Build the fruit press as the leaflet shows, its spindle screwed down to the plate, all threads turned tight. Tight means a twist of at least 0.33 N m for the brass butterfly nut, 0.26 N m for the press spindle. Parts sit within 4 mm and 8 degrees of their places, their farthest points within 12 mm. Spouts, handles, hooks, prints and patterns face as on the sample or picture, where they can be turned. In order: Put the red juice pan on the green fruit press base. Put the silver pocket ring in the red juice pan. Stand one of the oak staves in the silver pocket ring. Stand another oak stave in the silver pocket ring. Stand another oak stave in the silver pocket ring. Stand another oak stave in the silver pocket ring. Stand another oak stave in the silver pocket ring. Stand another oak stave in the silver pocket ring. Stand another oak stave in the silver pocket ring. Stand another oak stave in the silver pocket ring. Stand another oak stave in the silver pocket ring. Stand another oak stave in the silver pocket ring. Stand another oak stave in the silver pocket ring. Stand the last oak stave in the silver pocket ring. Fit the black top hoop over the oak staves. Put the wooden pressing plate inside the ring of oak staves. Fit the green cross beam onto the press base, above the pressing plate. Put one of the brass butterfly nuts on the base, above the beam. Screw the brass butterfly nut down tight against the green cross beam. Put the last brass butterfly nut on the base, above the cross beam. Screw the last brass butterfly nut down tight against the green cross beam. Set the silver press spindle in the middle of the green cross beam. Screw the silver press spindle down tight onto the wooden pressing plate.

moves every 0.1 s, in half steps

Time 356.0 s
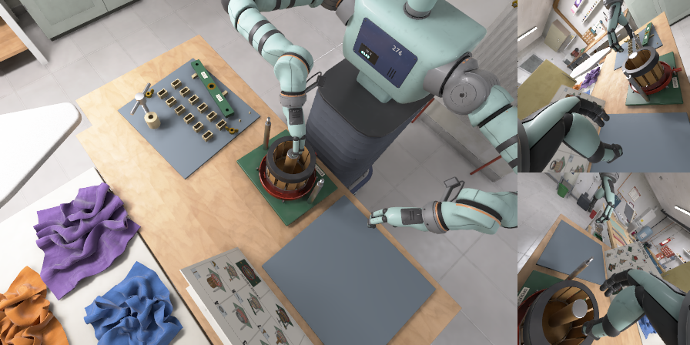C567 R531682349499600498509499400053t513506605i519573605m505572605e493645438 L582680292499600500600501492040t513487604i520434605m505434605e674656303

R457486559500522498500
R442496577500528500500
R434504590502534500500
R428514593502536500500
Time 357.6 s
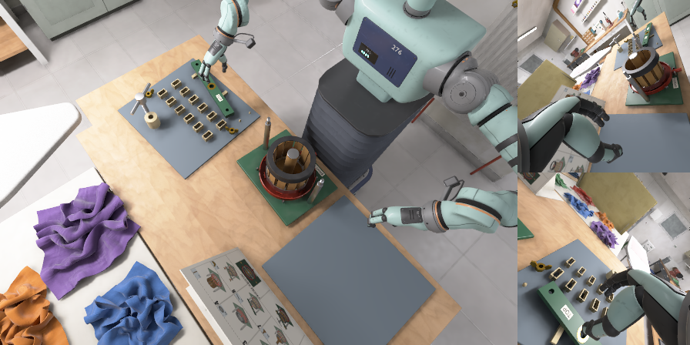C567 R472706424501600499419500441054t513506605i519573605m505572605e506639508 L582680292499600500600501492040t513487604i520434605m505434605e674656303

R465546548500518502500
R481552526500512502500
R491558513
R498556504
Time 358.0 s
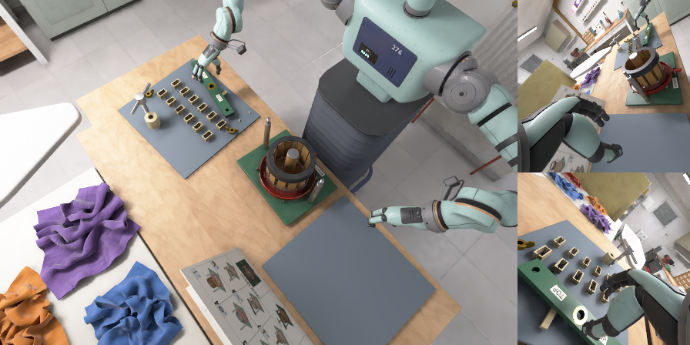C567 R466718431500600499414500448054t513506605i519573605m505572605e506643508 L582680292499600500600501492040t513487604i520434605m505434605e674656303

R502546502
R504526502
hold
R502498502
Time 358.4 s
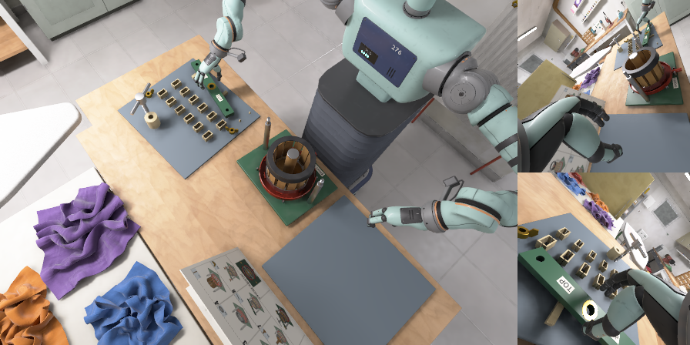C567 R467725431500600499414500448054t513506605i519573605m505572605e504646507 L582680292499600500600501492040t513487604i520434605m505434605e674656303

hold
hold
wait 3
R502510502502502500500t500503500i501497500m500497500
R502524502t500505500i501494500m500495500
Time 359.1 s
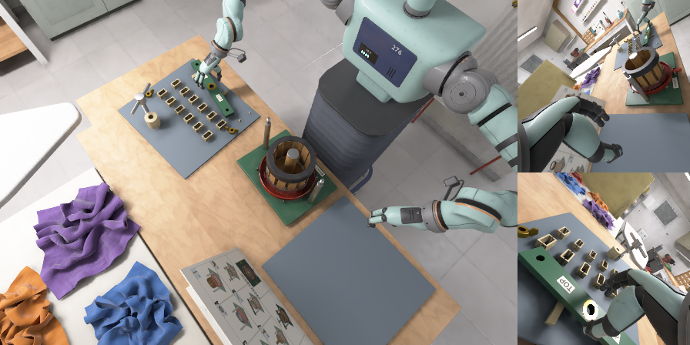C567 R467726431500600500414500449053t513506605i520572605m505572605e504647507 L582680292499600500600501492040t513487604i520434605m505434605e674656303

R502528502m500495500
R502526504t500505500i500495500m500495500
R502514504t500504500i500495500m500495500
Rt500504500i500495500m500495500
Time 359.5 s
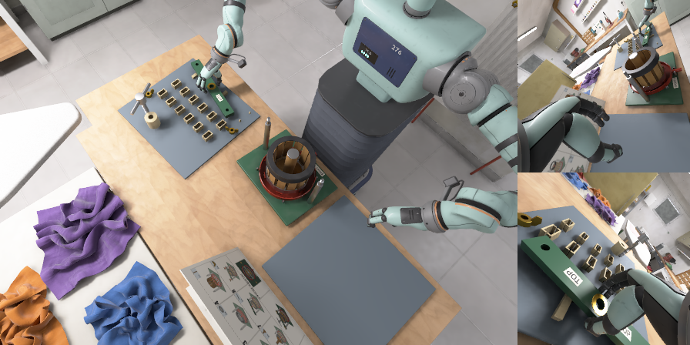C567 R467732431500600500414500449041t513512605i520566605m505565605e503650506 L582680292499600500600501492040t513487604i520434605m505434605e674656303

Rt500504500i500495500m500495500
Rt500504500i500495500m500495500
Rt500504500i500495500m500495500
Rt500501500i500501500m501500500
Rt501516497i499493499m500493498
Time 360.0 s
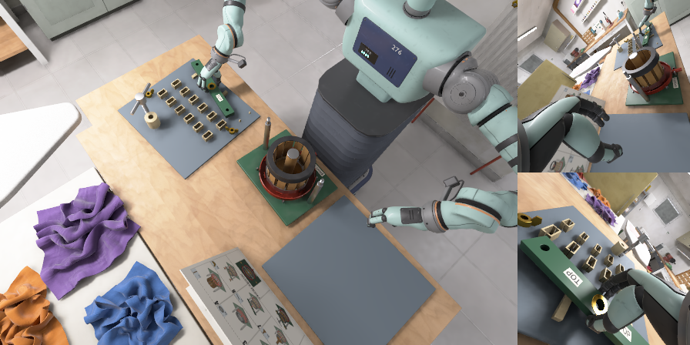C567 R467731431500600500414500449033t513515605i520561605m505561606e503650506 L582680292499600500600501492040t513487604i520434605m505434605e674656303

R502498502t503532489i498486496m499486494
Rt505542481i497479493m499479491
hold
Rt505541480i498477492m499478490
hold
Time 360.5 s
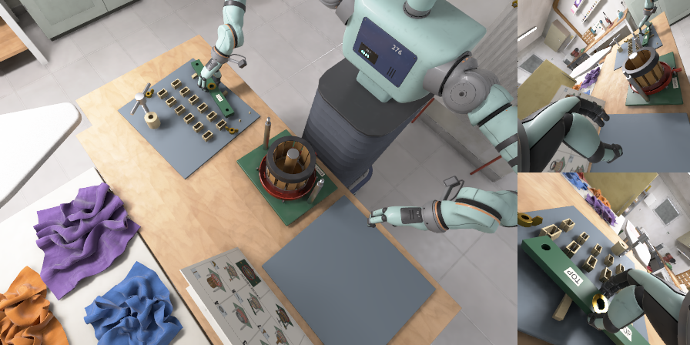C567 R467732431500600500414500449029t513519604i520560605m506560605e503650506 L582680292499600500600501492040t513487604i520434605m505434605e674656303

hold
hold
R502498500
hold
R502498500
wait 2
R502488500
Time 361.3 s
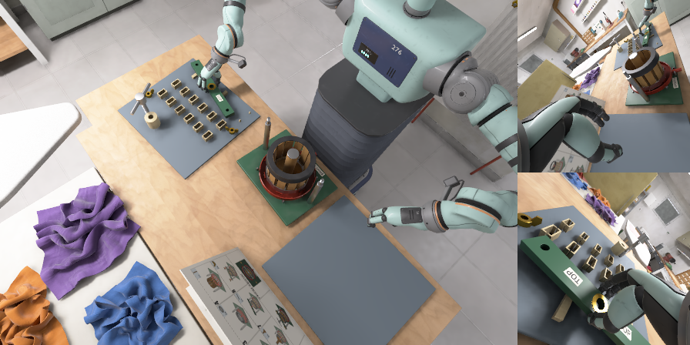C567 R467732431500600500414500449029t513518605i522560605m505560605e503651506 L582680292499600500600501492040t513487604i520434605m505434605e674656303

R502478500
R500464500
R502450500
R506432499
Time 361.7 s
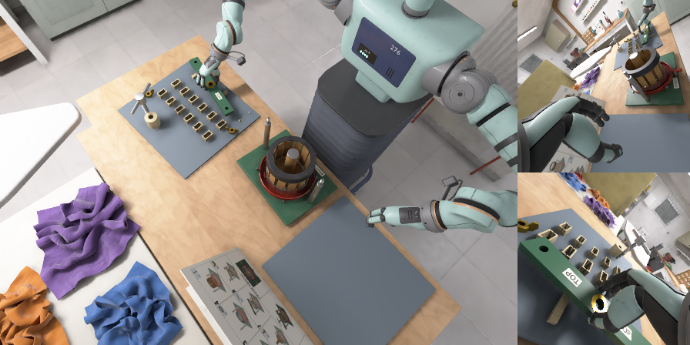C567 R466728431501600500414501449029t513518605i522559605m505560605e504648507 L581680292499600500600501492040t513487604i520434605m505434605e674656304

R507426495
R510428483
R516434466
R524436449500498500500e485490476
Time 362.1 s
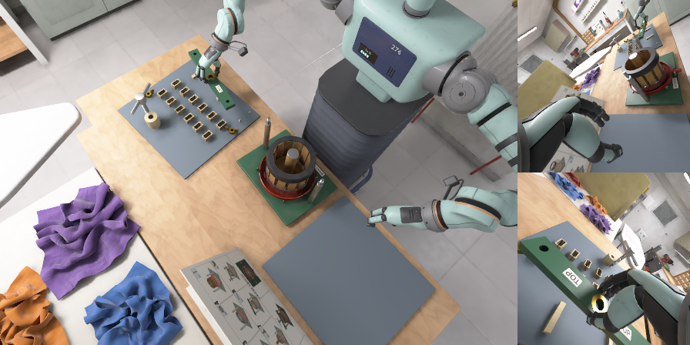C567 R468715429500600500414500449029t513518605i522559605m505560605e505643507 L582680292499600500600501492040t513487604i520434605m505434605e674656303

R531436436
R536436425500498500500
R541436419500498500500
R544438412500496500500
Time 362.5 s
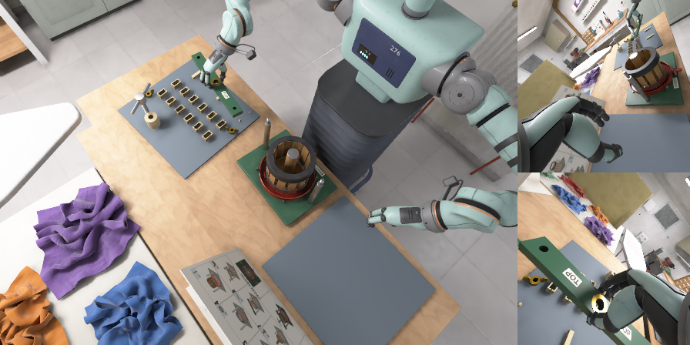C567 R475702411501600501415501448029t513518605i522559605m505560605e498643497 L582680292499600500600501492040t513487604i520434605m505434605e674656303

R546438410
R546440412500498500500
R548442412500498502500 L504498502
R554444413498496502500
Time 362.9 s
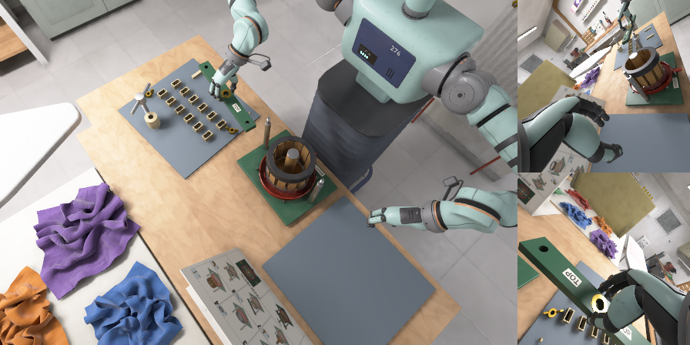C567 R485691391500600501416501446029t513518605i522559605m505560605e491643478 L582680292499600500600501492040t513487604i520434605m505434605e674656303

R559444417498496500500
R566448422
R574452427500498500500
R581458432500496500500
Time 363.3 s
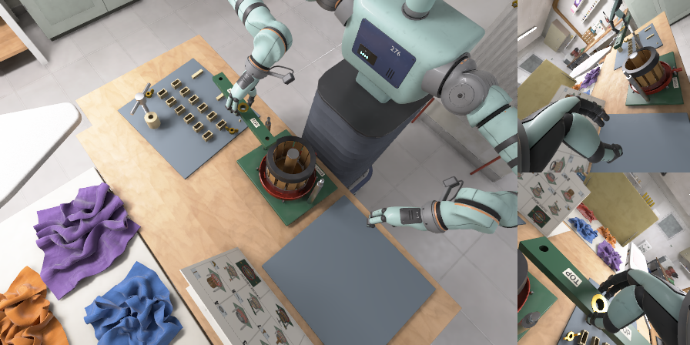C567 R499682373500600501417501445029t513518605i522559605m505560605e490638456 L582680292499600500600501492040t513487604i520434605m505434605e674656304

R583460434
R581464438498498500500
R578468443498498500500
R571474450498498500500
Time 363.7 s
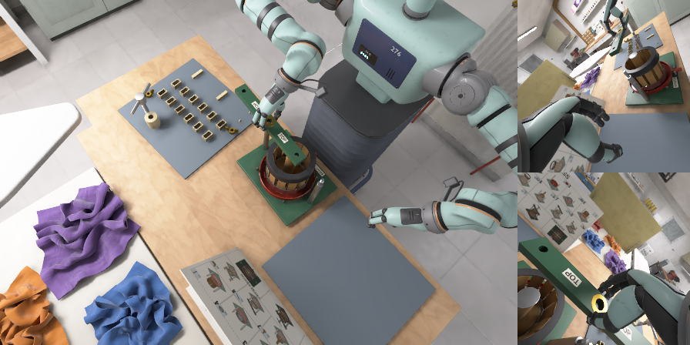C567 R515677360500600501418501443029t513518605i522559605m505560605e497630436 L582680292499600500600501492040t513487604i520434605m505434605e674656304

R563478456498498500500
R556484463498498498500
R549492468
R536504478498498500500t506541479i495477491m500479491
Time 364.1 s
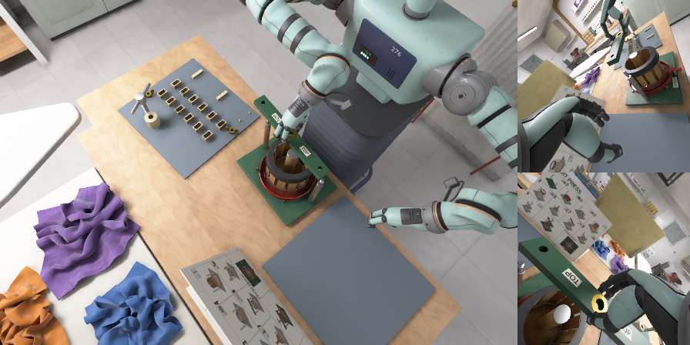C567 R529676348500600501418501442029t513518605i522559605m505560605e504627423 L582680292499600500600501492040t513487604i520434605m505434605e674656303

R525514487
R514514496e502522484
R504510502e497526492
R500502504e498514496
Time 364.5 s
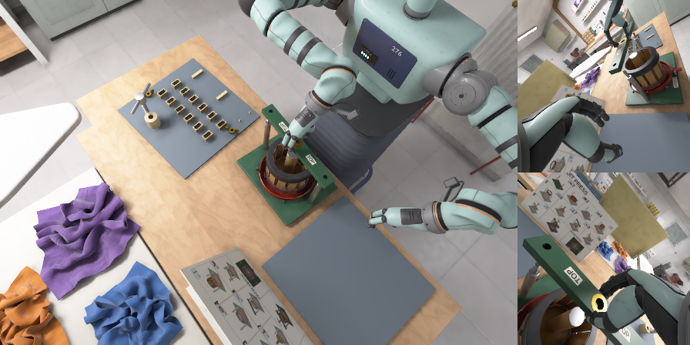C567 R533680346500600501419500442029t515518605i520560605m507559605e505631419 L582680292499600500600501492040t513487604i520434605m505434605e674656304

Re500500500
hold
hold
hold
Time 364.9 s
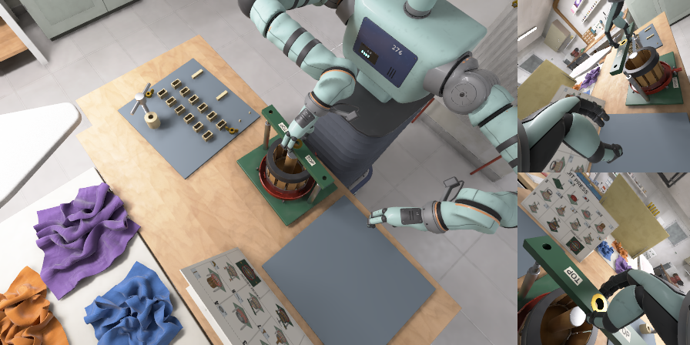C567 R532681346500600500419500442029t515518605i520560605m507559605e505631419 L582680292499600500600501492040t513487604i520434605m505434605e674656304

hold
hold
hold
hold
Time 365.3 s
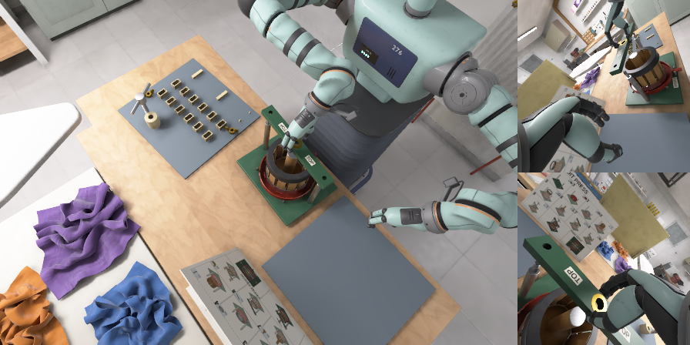C567 R532681346500600500419500442029t515518605i520560605m507559605e505631419 L582680292499600500600501492040t513487604i520434605m505434605e674656304

hold
hold
R501488508
hold
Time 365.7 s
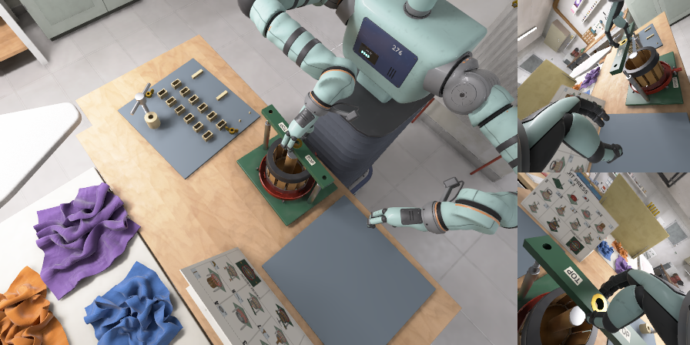C567 R532681346500600500419500442029t515518605i520560605m507559605e505631419 L582680292499600500600501492040t513487604i520434605m505434605e674656304

hold
hold
R503490506500498500500
R503492506t503541479i498477492
R503494506
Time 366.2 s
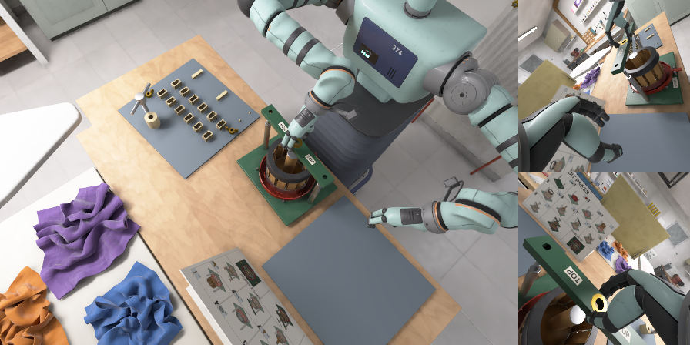C567 R532682347500600501419500441029t515518605i520560605m507559605e505631420 L582680292499600500600501492040t513487604i520434605m505434605e674656304

R501494506
R501494508500498500500
R501494508
R501494506498498498500
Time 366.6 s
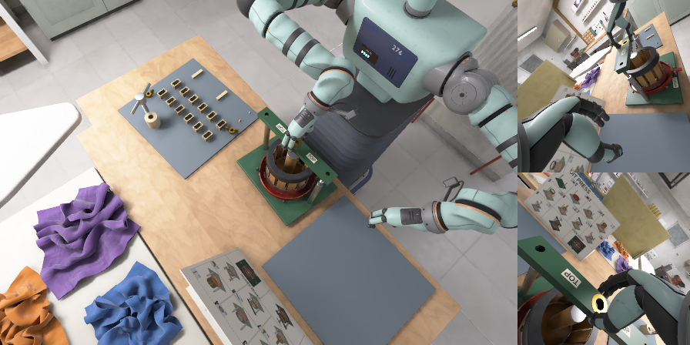C567 R532683347500600501420500440028t512518604i522559605m508560606e505632420 L582680292499600500600501492040t513487604i520434605m505434605e674656304

R501494506
R501494506500498500500
R503492506
R503490506t507541479i495478492m496478490
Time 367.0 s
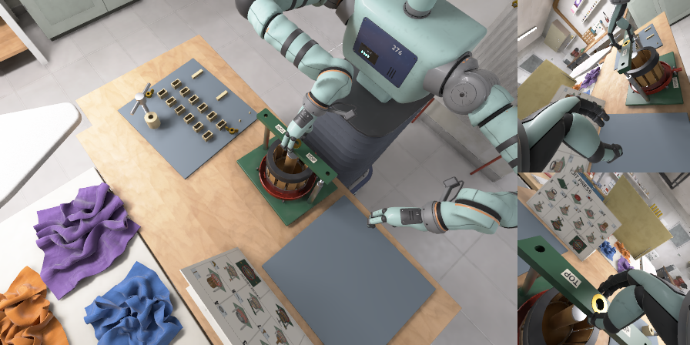C567 R532684348501600501421501439028t512518604i522559605m508560606e504633420 L582680292499600500600501492040t513487604i520434605m505434605e674656304

hold
hold
hold
hold
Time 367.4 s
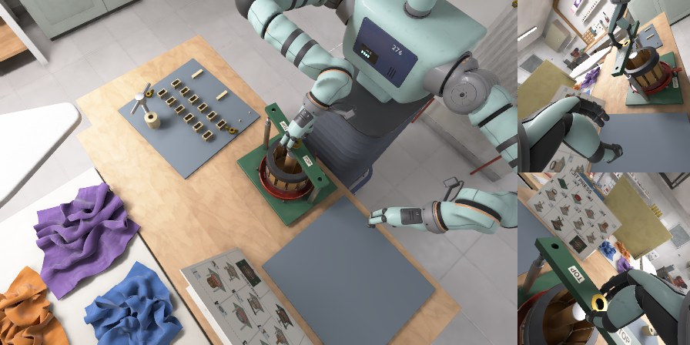C567 R533684348501600501421501439028t517518604i518560605m502558605e504633420 L582680292499600500600501492040t513487604i520434605m505434605e674656304

hold
Rt500541479m502481491
hold
hold
